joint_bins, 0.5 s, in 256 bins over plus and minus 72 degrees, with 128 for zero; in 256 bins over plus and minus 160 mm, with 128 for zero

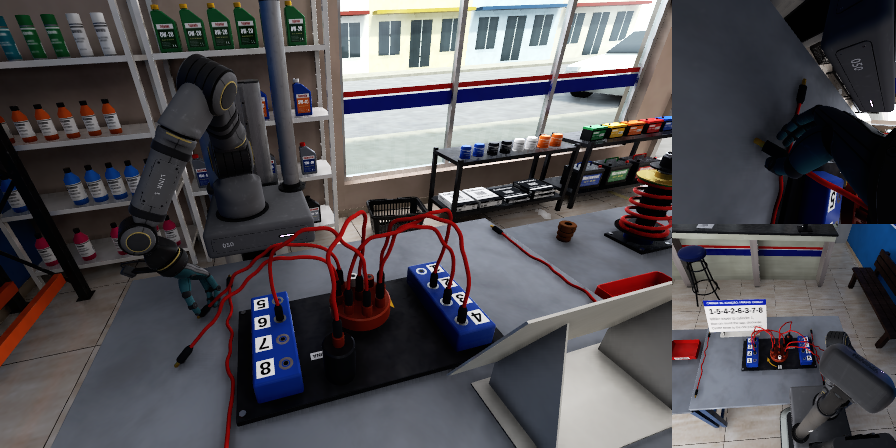R joints -8 39 -43 125 -128 -61 -47, 327 -102 33, 45 12 -89, -77 56 -31, 28, tips 12 19 104, 17 60 105, 3 60 106. Torso joints 571. Base. Camera 936 81 531, -86 19 -48, 24 97 -5

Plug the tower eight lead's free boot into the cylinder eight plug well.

128 128 128 128 128 128 128 63 128 131 128 129 126 128 128 124 127 128 128 128 128
